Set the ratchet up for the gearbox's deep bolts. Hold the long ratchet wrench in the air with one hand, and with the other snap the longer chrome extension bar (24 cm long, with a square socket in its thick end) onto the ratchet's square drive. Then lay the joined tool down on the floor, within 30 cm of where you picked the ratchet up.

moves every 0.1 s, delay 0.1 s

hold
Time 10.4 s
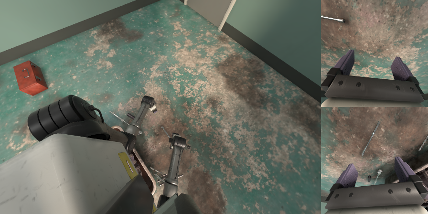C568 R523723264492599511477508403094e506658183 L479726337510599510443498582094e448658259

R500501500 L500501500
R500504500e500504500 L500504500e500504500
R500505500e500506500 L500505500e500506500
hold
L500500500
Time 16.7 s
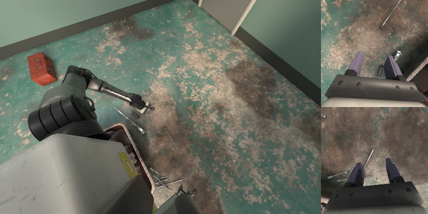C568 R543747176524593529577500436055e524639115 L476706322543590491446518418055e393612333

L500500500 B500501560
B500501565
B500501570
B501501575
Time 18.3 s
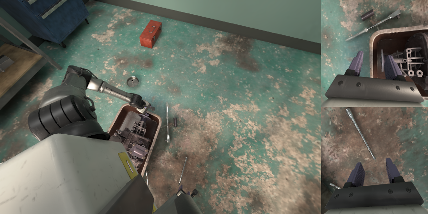C568 R543747176524593529577500436055e524639115 L476705322543590491446518418055e393612333

B501500560
B501500554
B500501548
B500501540
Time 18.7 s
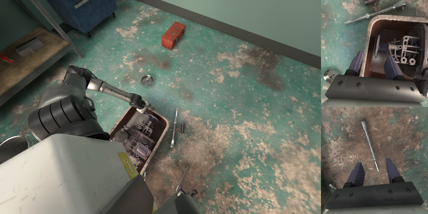C568 R543747176524593529577500436055e524639115 L476706322543590491446518418055e393612333

B500500533
B501499526
B501500518
B500501510
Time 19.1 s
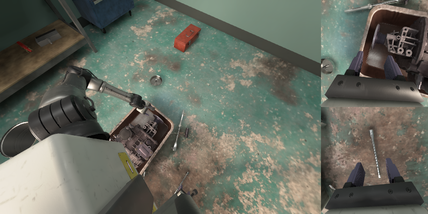C568 R543747177524593529577500436055e524639115 L476705322543590491446518418055e394612333

hold
hold
hold
hold
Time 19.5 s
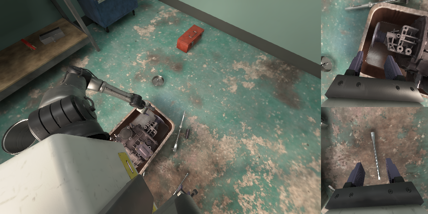C568 R543747177524593529577500436055e524639115 L476706322543590491446518418055e393612333

hold
hold
hold
hold
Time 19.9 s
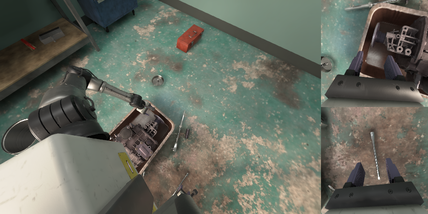C568 R543747176524593529577500436055e524639115 L476706322543590491446518418055e393612333

hold
hold
R494499494
R487501490
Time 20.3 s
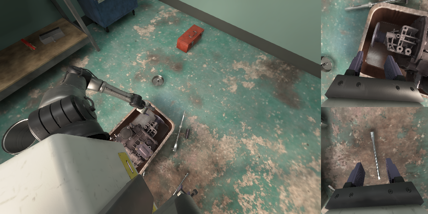C568 R543747176524593529577500436055e524639115 L476706322543590491446518418055e393612333

R484514488500501500500
R486528489
R491533493
R497531498
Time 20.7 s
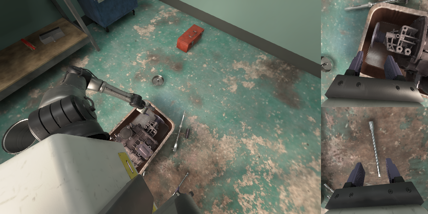C568 R537755171524593529577500436055e517641117 L476706321543590491446518418055e393612334

R500524500
R501515500
R500508499
hold
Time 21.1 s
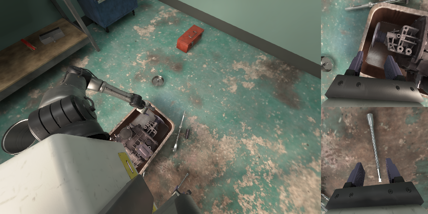C568 R537764171524593529577500436055e512647125 L476706322543590491446518418055e393612333

hold
hold
hold
hold
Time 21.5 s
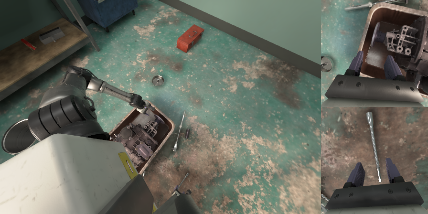C568 R537764171524593529577500436055e512647126 L476706322543590491446518418055e393612333

hold
R503512503497501502483
R507524508495501505500
R510529512494500506500
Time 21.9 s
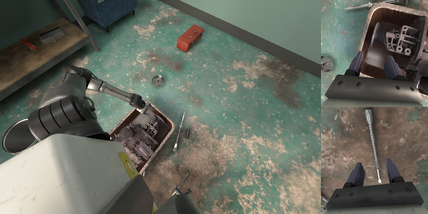C568 R538768172522594526576500435055e514648129 L476706321543590491446517418055e394612334

R512530512494500505500
R510526509
R506520505
R502514500499500500500
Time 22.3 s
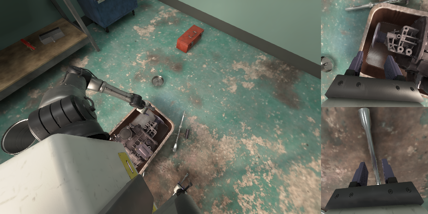C568 R542780176517596520576500435038e521655149 L476705322543590491446518418055e393612333

R498508499
R497503500
R499501500
hold
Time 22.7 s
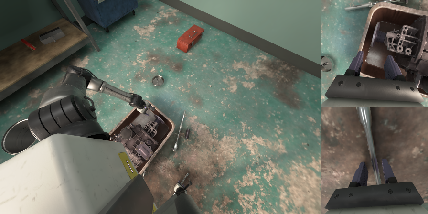C568 R542783177517597520576500435038e521658164 L476706322543590491446518418055e393612333

R500500499500500500462
hold
hold
hold
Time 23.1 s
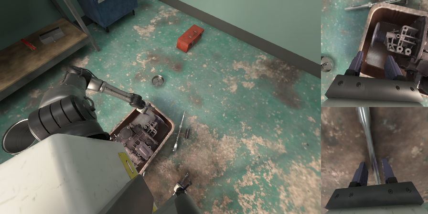C568 R542783176517597520576500435035e521658165 L476706322543590491446518418055e393612333

hold
hold
hold
hold
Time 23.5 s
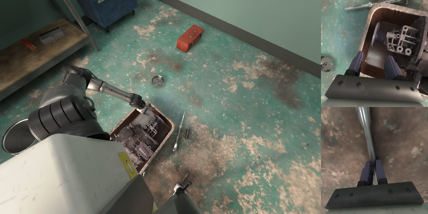C568 R542783176517597520576500435012e521658165 L476706322543590491446518418055e393612333

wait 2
R503495501
R502490501
R498483499
R497474500500499500500e516485449
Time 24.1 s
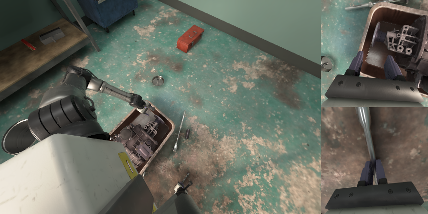C568 R543781177517597519576500435012e522656156 L476705322543590491446518418055e393612333

R495466505501497500500e518481450
R493459512501495500500e517480455
R490457518501492500500
R488457523502490500500
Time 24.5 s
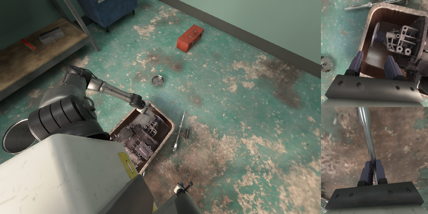C568 R540767179517597520578499438012e528649135 L476706321543590491446518418055e393612333

R486460527503489500500
R484463530503488499500
R483466532502487499500
R481469534502487499500
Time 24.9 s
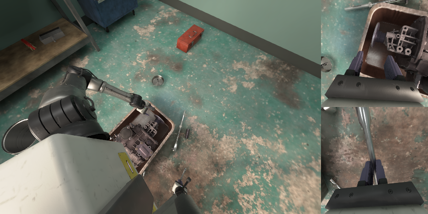C568 R534750189513596525588500452012e534643126 L476706322543590491446518418055e393612333

R481472537502488499500e510502509
R479475539502489500500
R480479537501491500500
R482484531501494500500
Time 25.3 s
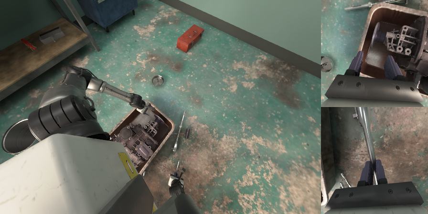C568 R526737205509595529595500469012e538643129 L476706322543590491446518418055e393612333

R486489525501497500500
R490494516
R495496509
R498498504
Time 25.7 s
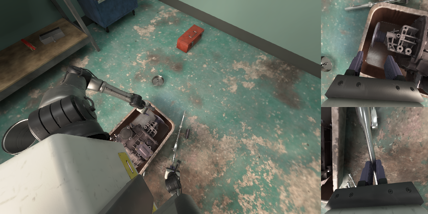C568 R519732216508595530597500474012e537646135 L476705322543590491446518418055e393612333

hold
hold
hold
B500500499
B502500494
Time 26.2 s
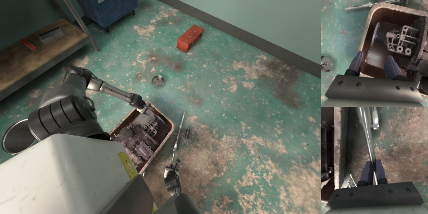C568 R519732217508595530597500474012e536647136 L476706322543590491446518418055e393612333

B504501486
B506502477
B508502469
B510503462
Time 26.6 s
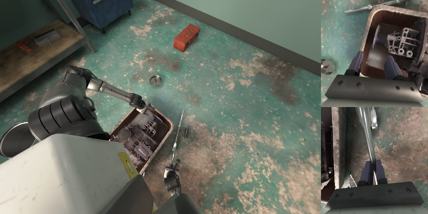C568 R519732217508595530597500474012e536647136 L476706321543590491446518418055e394612334

B511504455
B513505449
B515506443
B517508437
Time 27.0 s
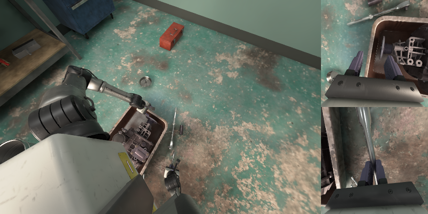C568 R519732217508595530597500474012e535647135 L476706322543590491446518418055e396612336

B519509432
B520511428
B520513424
B520515421
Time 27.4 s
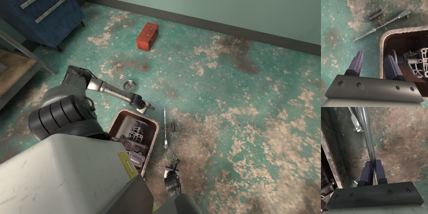C568 R519732217508595530597500474012e536647136 L476706322543590491446518418055e393612333

B520517419
B519518418
B518519417
B518521417
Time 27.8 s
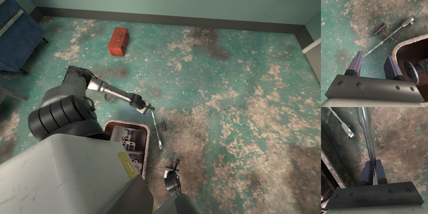C568 R519732217508595530597501474012e536647135 L476706322543590491446518418055e393612333

B516522418
B514522420
B512521422
B510521425
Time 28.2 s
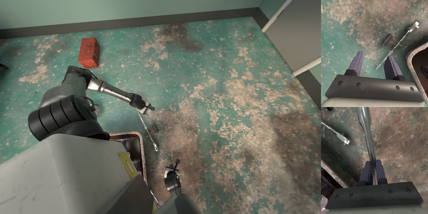C568 R519732217508595530597501474012e536647135 L476706322543590491446518418055e393612333

B508520430
B506519434
B505517440
B504515445
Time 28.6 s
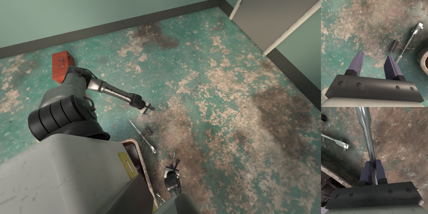C568 R519732217508595530597500474012e536647135 L476706322543590491446518418055e393612333

B502513452
B501511459
B501510466
B501508473
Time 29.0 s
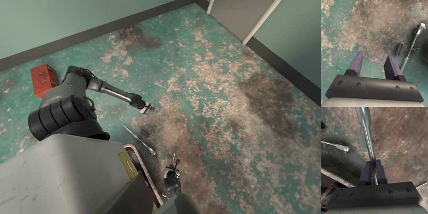C568 R519732217508595530597500474012e536647135 L476706322543590491446518418055e393612333

B501505481
B500502490
hold
hold
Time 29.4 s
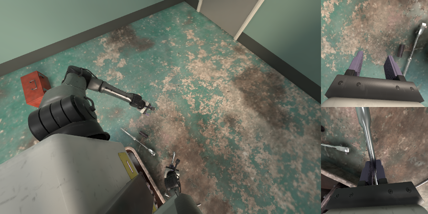C568 R519732217508595530597500474012e536647135 L476705322543590491446518418055e393612333

hold
hold
hold
L496501492
